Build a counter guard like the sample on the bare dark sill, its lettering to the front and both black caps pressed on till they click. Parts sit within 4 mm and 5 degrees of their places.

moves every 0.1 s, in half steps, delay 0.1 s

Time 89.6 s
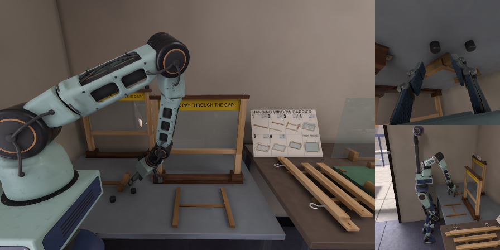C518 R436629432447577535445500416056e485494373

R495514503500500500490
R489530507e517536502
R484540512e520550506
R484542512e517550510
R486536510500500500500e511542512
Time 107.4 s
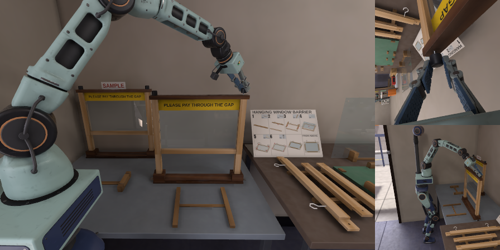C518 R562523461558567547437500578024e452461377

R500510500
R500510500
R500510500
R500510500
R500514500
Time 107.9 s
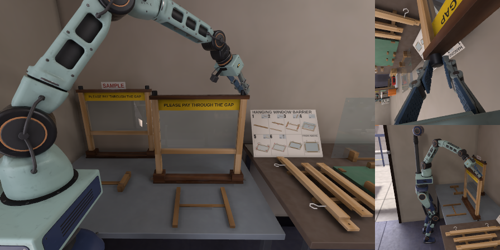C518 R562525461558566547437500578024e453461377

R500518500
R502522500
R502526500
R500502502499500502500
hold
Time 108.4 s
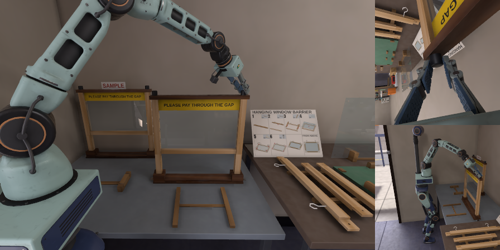C518 R562525461559566548437499578024e453461376

R502502501
hold
hold
hold
hold
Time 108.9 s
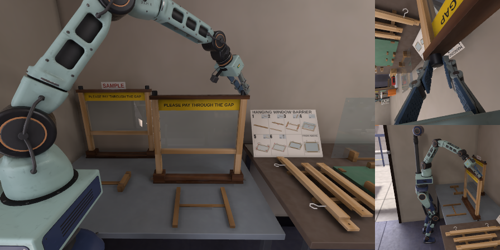C518 R562525461558566547437499578024e453461376

R500502500498500500532
hold
hold
hold
hold
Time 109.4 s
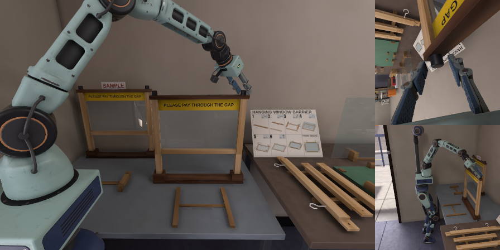C518 R562526461558567547437500578056e453461377

hold
R498498499
R493488496
R487474489
R477458483
R470444476
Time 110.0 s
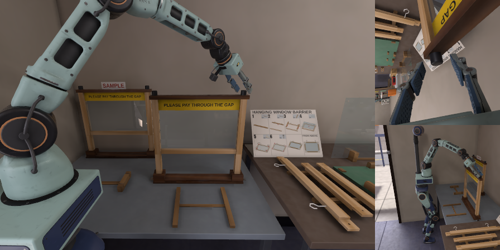C518 R560522460558567547437500578056e449458374

R464434471
R462430468
R462430468
R465436473
R473450480
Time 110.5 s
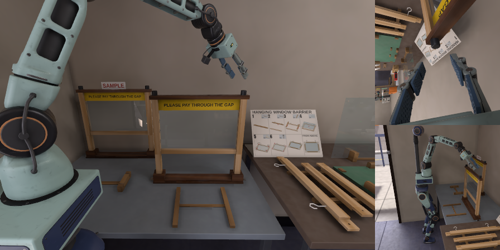C518 R550504452558566547437500578056e438450366

R482468486
R492486494
hold
R500500500
hold
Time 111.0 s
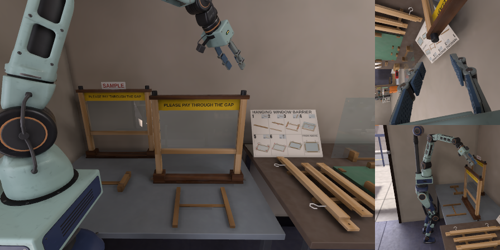C518 R547498449558567547437500578056e436449364

hold
hold
hold
hold
hold
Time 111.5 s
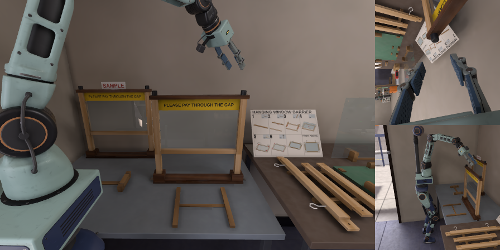C518 R547498449558567547437500578056e436449364

hold
hold
hold
hold
hold
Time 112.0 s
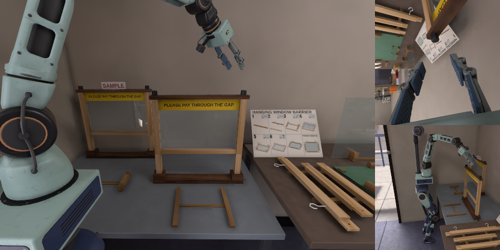C518 R547498449558567547437500578056e436449364

done
